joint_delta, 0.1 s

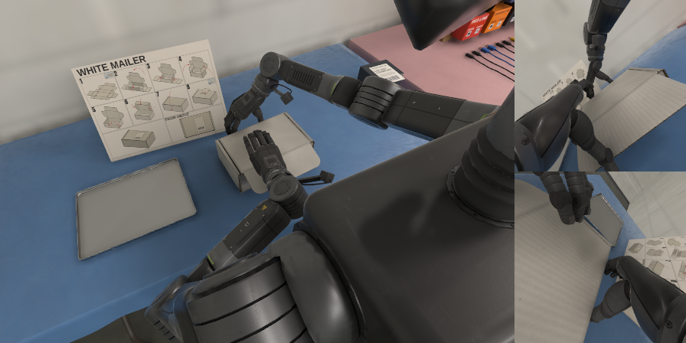R joints 69 -1 -49 31 77 -70 -77, 618 7 825, 12 0 -99, -3 100 0, 90, tips 16 -6 124, 21 99 125, 4 99 125, -12 100 122, -27 100 105. L joints 27 23 -66 121 -31 -77 66, 437 19 850, 54 -6 -84, -83 9 -54, 96, tips 14 37 105, 21 -129 107, 4 -130 108, -13 -131 104, -30 -124 84. Torso joints 285. Base. Camera -39 228 1454, 59 -22 -77, -41 -91 -6

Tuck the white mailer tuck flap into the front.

R511486504461506499469500t501500500i500500500m500500500r500500500l500500500 L480510480500393530547500t501504495i500500500m500500500r500500500l500499499 B500500500
